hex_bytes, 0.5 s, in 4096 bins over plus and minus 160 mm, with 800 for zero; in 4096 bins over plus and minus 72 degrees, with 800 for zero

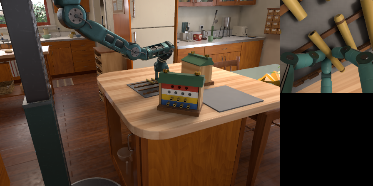R 148 436 1247, 18 98 -12, 81 -21 -54, 10, tips 0 -11 149, 17 10 151, -8 4 149. Base. Camera 1377, -1 37 93, 100 3 0

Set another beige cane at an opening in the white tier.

7EA8676DD7C286A7D8FF8800800800800800800800800800800800800
